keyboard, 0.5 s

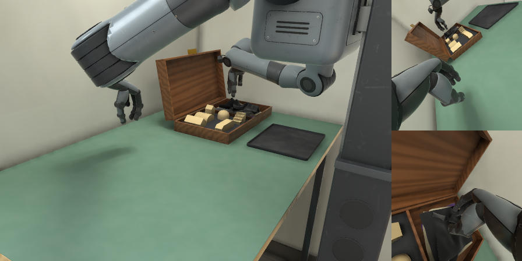R 172 337 1422, 0 100 0, -1 0 100, 36, tips 17 20 124, 26 73 125, 6 73 124, -13 40 66. L -193 323 983, 0 100 -1, -54 0 -84, 30, tips 17 -24 123, 26 -70 125, 6 -70 125, -13 -40 67. Base. Camera 1224, 1 34 94, 100 -4 0

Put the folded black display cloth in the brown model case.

R> a22 f11 q9 L> x1
